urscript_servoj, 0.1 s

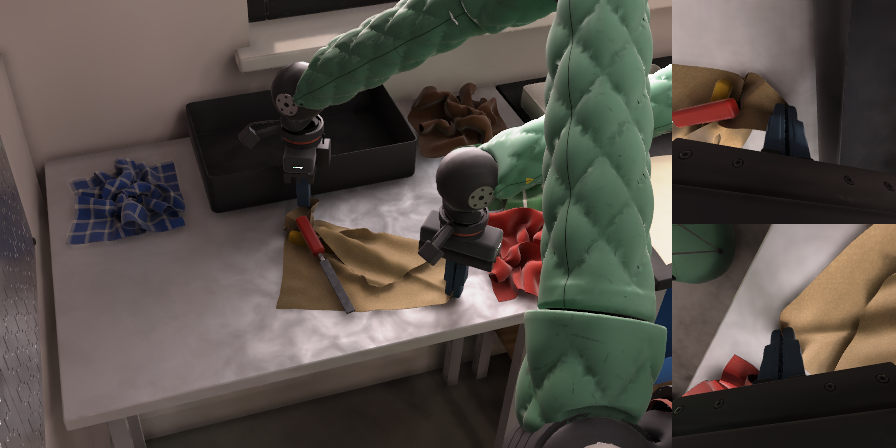R joints 103 2 -100 107 -81 77 -47, 538 258 17, 0 0 -100, 50 86 0, 2. L joints 131 -12 141 103 50 51 23, 749 474 37, 1 0 -100, 98 -17 1, 1. Torso joints 550. Camera -356 519 943, 75 -7 -66, -9 -100 0
servoj([1.8051, 0.0391, -1.7517, 1.8748, -1.4071, 1.3435, -0.8179]) # right
rq_move(251) # right
servoj([2.2878, -0.2140, 2.4569, 1.7990, 0.8682, 0.8838, 0.3952]) # left
rq_move(252) # left
set_torso([0.550])

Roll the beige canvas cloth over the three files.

servoj([1.8052, 0.0389, -1.7517, 1.8747, -1.4068, 1.3438, -0.8170]) # right
rq_move(254) # right
servoj([2.2874, -0.2137, 2.4566, 1.7981, 0.8675, 0.8857, 0.3959]) # left
rq_move(208) # left
